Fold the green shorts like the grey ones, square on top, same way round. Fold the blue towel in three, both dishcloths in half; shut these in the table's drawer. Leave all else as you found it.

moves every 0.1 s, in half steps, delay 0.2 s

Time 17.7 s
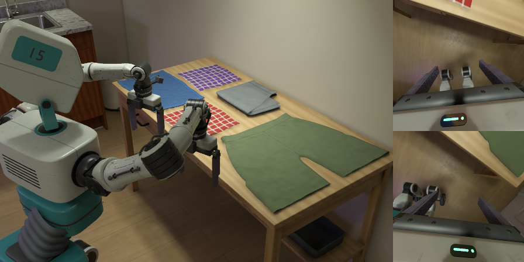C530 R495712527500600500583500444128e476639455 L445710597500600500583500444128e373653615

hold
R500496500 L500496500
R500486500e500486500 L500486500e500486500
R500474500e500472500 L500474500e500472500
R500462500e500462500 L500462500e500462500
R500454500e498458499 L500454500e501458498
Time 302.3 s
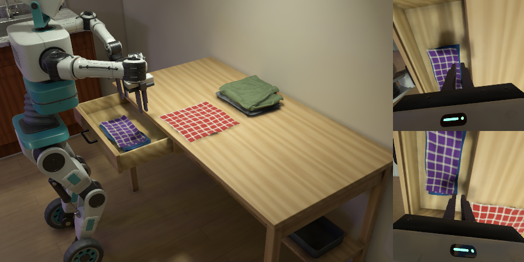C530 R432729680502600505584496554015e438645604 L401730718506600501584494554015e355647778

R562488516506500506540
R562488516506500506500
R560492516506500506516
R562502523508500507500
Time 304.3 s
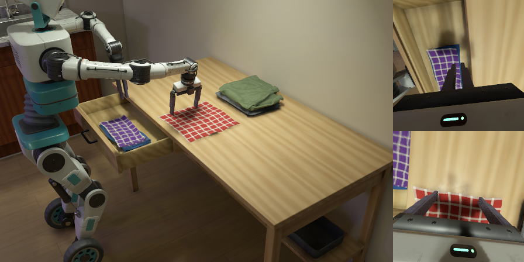C530 R477739698486597522584500554128e439657628 L401731718506600501584495554015e355647778

hold
R496504505
R492504510
R487504519
R482504527
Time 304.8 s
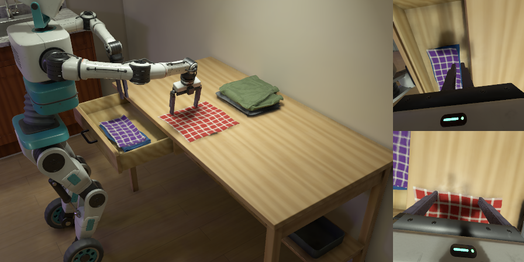C530 R477739699486597522584500554128e439657628 L401731718506600501584495554015e355647778

R477504534
R474504537
R469504544
R465504549e496496528
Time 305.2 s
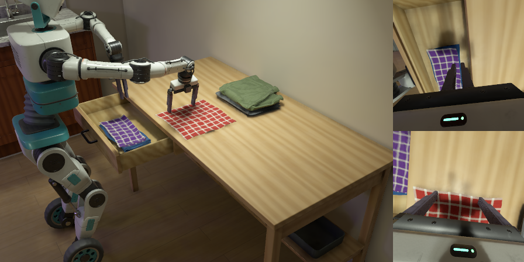C530 R473739704486597522584500554128e439657631 L401731718506600501584495554015e355647778

R463504550
R465504549
R465504549
R465504549
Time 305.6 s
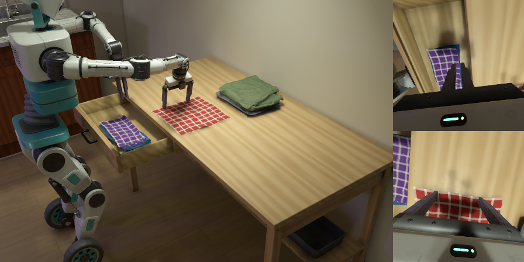C530 R466739714486597522584500554128e438657636 L401731718506600501584495554015e355647778

R463504548
R463504550
R464504551
R465504549e486498538
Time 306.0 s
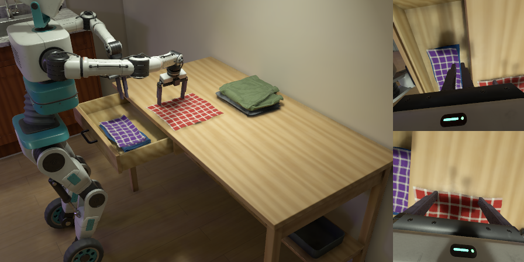C530 R459739725486597522584500554128e436657643 L401731718506600501584495554015e355647778

R465504549e485496541
R465504549
R466504547
R467504545
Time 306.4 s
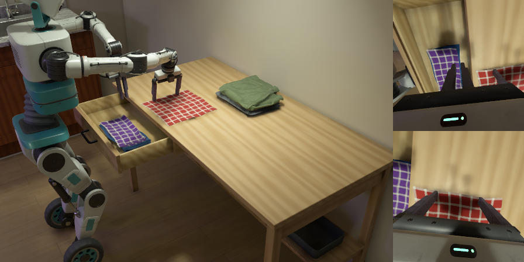C530 R451739735486597522584500554128e433657652 L401731718506600501584494554015e355647778

R470504542
R473504539
R475504533
R479504529
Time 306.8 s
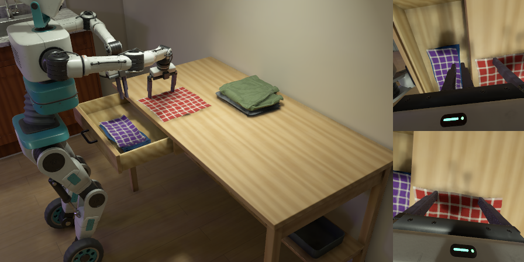C530 R444739745486597522584500554128e427658662 L401731718506600501584495554015e355647778

R484504520
R489504513
hold
R497502501
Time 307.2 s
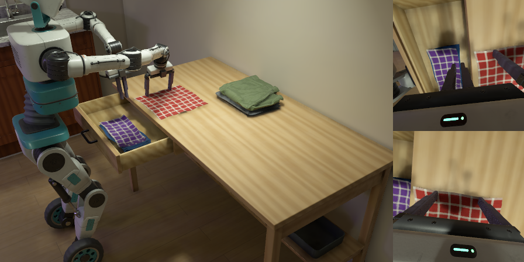C530 R441739749486597522584500554128e425659666 L401731718506600501584495554015e355647778

R500496500
R501482498500500500490
R510452484496500499490
R519432471495500496481e523452477
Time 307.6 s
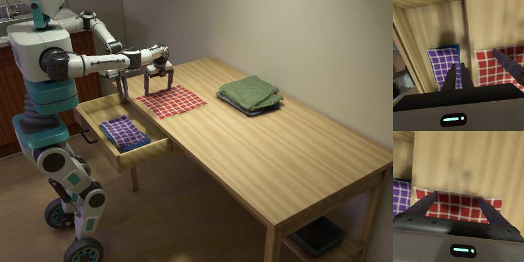C530 R441738750486597522584500554128e425658666 L401731718506600501584495554015e355647778

R515452478497500497500
hold
R500500500
hold
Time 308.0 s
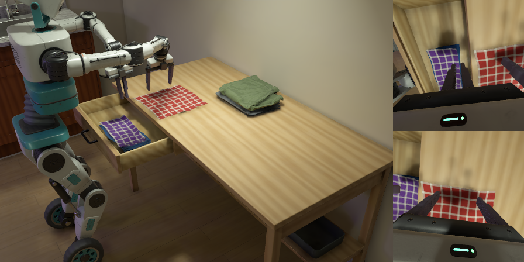C530 R443728746488597519584499554114e428651662 L401731718506600501584495554015e355647778

hold
hold
R519500471494500498489 L516496514501500503505
R538500442491500495479 L533490531501500503510
R549500429491500495500 L540488536499500502500
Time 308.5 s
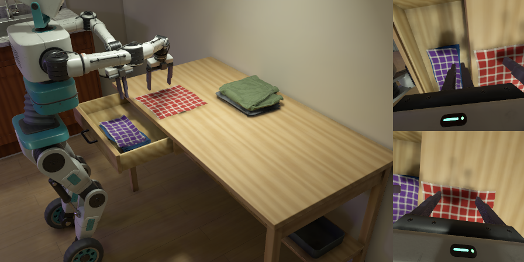C530 R444728745488597519584500554099e429651661 L401731719506600501584495554015e355647777

R547500428491500495489e522486452 L538488535499500502506
R545498429491500495500e519482458 L536488535499500504500
R545498429491500495490 L538488535499500502505
R547500430491500495500 L538490535501500503500
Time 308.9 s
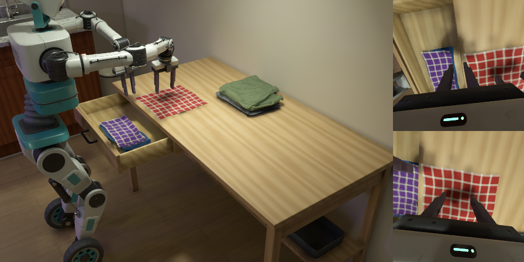C530 R453728732492599513584500554077e433649653 L409728725504600501584496554031e354646778

R544500433491500497495 L538492535501500503503
R533504450492500497500 L549502529
R521510465495498496496 L559514524500498500504
R516516474495498496500 L563520521
